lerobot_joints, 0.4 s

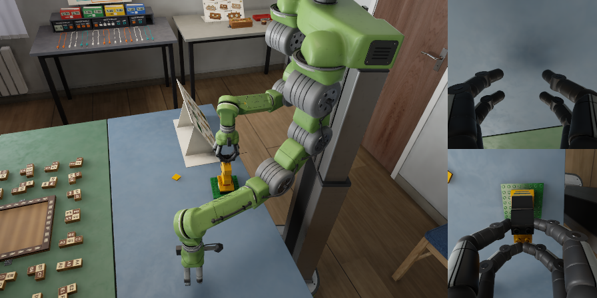R joints -34 -54 70 87 136 128 -19, 289 -50 186, 0 3 -100, -99 -13 0, 25, tips 19 -20 146, 18 21 146, -18 5 141, -18 -5 141. L joints 34 -14 48 62 140 119 18, 407 415 118, 0 -1 -100, -3 100 -1, 54, tips 19 35 146, 18 -35 146, -18 -35 147, -18 35 146. Torso joints 848. Base. Camera 346 933 1074, -3 -76 -65, -100 3 2
{"right_j1.pos": -33.9, "right_j2.pos": -53.7, "right_j3.pos": 69.7, "right_j4.pos": 87.3, "right_j5.pos": 135.5, "right_j6.pos": 128.3, "right_j7.pos": -19.3, "right_grip.pos": 20, "right_thumb_x.pos": 18.7, "right_thumb_y.pos": -19.8, "right_thumb_z.pos": 146.1, "right_index_x.pos": 18.4, "right_index_y.pos": 21.1, "right_index_z.pos": 146.0, "right_middle_x.pos": -18.4, "right_middle_y.pos": 5.4, "right_middle_z.pos": 141.2, "right_ring_x.pos": -18.4, "right_ring_y.pos": -4.8, "right_ring_z.pos": 141.5, "left_j1.pos": 33.9, "left_j2.pos": -13.8, "left_j3.pos": 48.5, "left_j4.pos": 61.5, "left_j5.pos": 140.2, "left_j6.pos": 118.6, "left_j7.pos": 17.9, "left_grip.pos": 42, "left_thumb_x.pos": 18.9, "left_thumb_y.pos": 34.9, "left_thumb_z.pos": 146.2, "left_index_x.pos": 18.4, "left_index_y.pos": -34.6, "left_index_z.pos": 146.4, "left_middle_x.pos": -18.4, "left_middle_y.pos": -34.9, "left_middle_z.pos": 146.6, "left_ring_x.pos": -18.4, "left_ring_y.pos": 35.0, "left_ring_z.pos": 146.5, "t1.pos": 847.6, "forward.pos": 0.0, "left.pos": 0.0, "turn_left.pos": 0.0}

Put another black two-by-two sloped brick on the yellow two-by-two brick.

{"right_j1.pos": -27.2, "right_j2.pos": -52.9, "right_j3.pos": 64.1, "right_j4.pos": 91.8, "right_j5.pos": 144.6, "right_j6.pos": 124.3, "right_j7.pos": -22.3, "right_grip.pos": 8, "right_thumb_x.pos": 18.6, "right_thumb_y.pos": 6.1, "right_thumb_z.pos": 134.3, "right_index_x.pos": 18.4, "right_index_y.pos": -16.0, "right_index_z.pos": 128.0, "right_middle_x.pos": -18.4, "right_middle_y.pos": -12.8, "right_middle_z.pos": 129.6, "right_ring_x.pos": -18.4, "right_ring_y.pos": 14.3, "right_ring_z.pos": 130.6, "left_j1.pos": 33.8, "left_j2.pos": -14.6, "left_j3.pos": 50.7, "left_j4.pos": 59.8, "left_j5.pos": 140.4, "left_j6.pos": 118.3, "left_j7.pos": 18.1, "left_grip.pos": 43, "left_thumb_x.pos": 18.9, "left_thumb_y.pos": 35.1, "left_thumb_z.pos": 146.1, "left_index_x.pos": 18.4, "left_index_y.pos": -34.7, "left_index_z.pos": 146.3, "left_middle_x.pos": -18.4, "left_middle_y.pos": -35.0, "left_middle_z.pos": 146.5, "left_ring_x.pos": -18.4, "left_ring_y.pos": 34.8, "left_ring_z.pos": 146.5, "t1.pos": 844.5, "forward.pos": 0.1, "left.pos": -0.1, "turn_left.pos": 0.0}
